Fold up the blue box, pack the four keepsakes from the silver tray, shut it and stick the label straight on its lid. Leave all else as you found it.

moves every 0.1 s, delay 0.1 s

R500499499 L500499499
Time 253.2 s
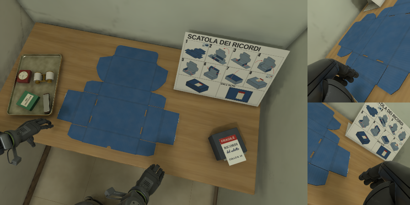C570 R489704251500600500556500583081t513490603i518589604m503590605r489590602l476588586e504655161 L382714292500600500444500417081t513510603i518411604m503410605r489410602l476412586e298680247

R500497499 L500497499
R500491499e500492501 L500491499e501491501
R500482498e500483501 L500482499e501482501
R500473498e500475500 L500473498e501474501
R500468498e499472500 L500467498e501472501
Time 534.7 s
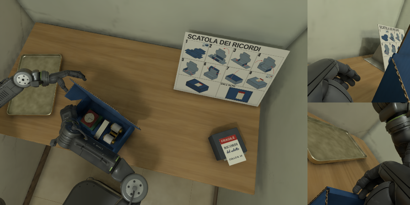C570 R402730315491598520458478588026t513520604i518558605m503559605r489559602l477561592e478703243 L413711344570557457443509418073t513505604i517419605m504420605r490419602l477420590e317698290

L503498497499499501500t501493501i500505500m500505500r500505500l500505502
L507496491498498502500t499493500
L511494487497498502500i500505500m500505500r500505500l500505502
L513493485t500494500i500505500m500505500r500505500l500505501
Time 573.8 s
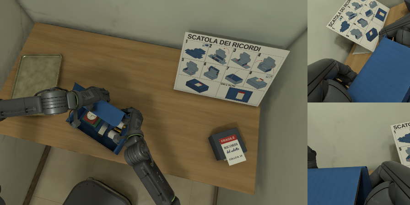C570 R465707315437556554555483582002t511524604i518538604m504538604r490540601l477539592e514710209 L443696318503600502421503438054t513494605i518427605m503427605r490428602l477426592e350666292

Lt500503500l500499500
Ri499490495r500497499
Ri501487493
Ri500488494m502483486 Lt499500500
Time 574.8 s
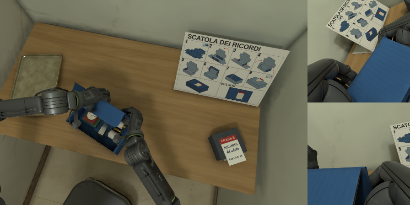C570 R465707315437556554555483582007t511521605i516540604m503540605r490541601l477540591e514710209 L444696318503600502421503438059t513497604i518426605m503425605r489425602l477424591e350665292

Rt501496500i499513501m500511501r499512501l500510500 Lt500498500
Rt501492500i500515501m500519501r500514501l499517500 L499501500t500498500
Rt502487500i501517501m500521501r500517501l499521501 Lt500498500
Rt502482499i501520500m500519500r500517501l500519501
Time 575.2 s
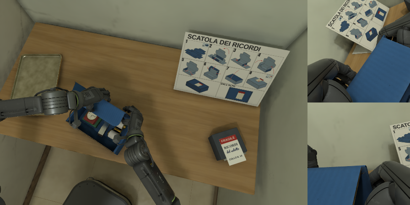C570 R465707315437556554555483582023t511515604i516551605m503551605r489551602l476550592e514710209 L444696318503600502421503438058t512496604i518426605m503425605r489425602l477424591e350665292

Rt503479498i501521500m500518500r500519500l500517500
Rt502479497i501519500m500517500r500515501l500516497
Rt504484497r500514499l501511497
Rl501506497
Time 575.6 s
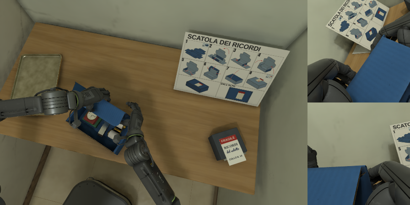C570 R465707315437556554555483582072t513491603i517575606m503575606r490573603l476575592e514710209 L444696318503600502421503438058t512496604i518426605m503425605r489425602l477424591e350665292

Rt500498499
Rt499503501 Lt500499501
Rt498505502
Rt498507503
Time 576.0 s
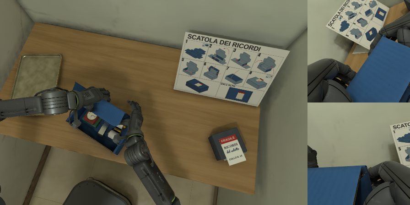C570 R465707315437556554555483582081t515483601i517580606m503580605r489581602l477579590e514710209 L444696318503600502421503438057t512496604i518426605m503425605r489425602l477424591e350665292

Rt498508503 Lt501499500
Rt499508503 Lt500497500i500502500m500501501
Rt499508503 Lt501490499i500506500m501503500
Lt501482499i500510500m501506500r500506500l500501500
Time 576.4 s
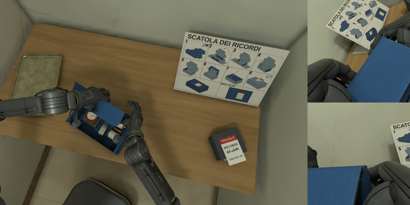C570 R465707315437556554555483582078t513490603i517580606m503580605r489581602l478579590e514710209 L443696318503600502421503438057t513495605i518426605m503426605r489425602l477424591e350665292

Rt500506502 Lt501487499i500508500m500504500l500505500
Li500508500m500504500r500507500l500507500
Lt500495499i500508499m500504500r500507500l500509500
Lt499498500i500507500m500503500
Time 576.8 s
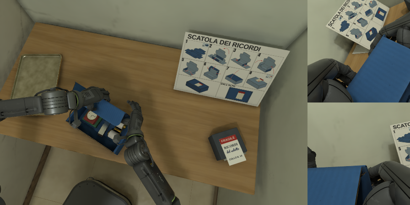C570 R465707315437556554555483582073t512495605i517580606m503580605r489581602l477579590e514710209 L444696318503600502422503438045t513487605i518428606m503431605r490431602l477429592e350665292

Lt499499500i500506500m500501500
Lt499500500i500504500
Rt500501501 Lt499500500
Lt499501500i500503500
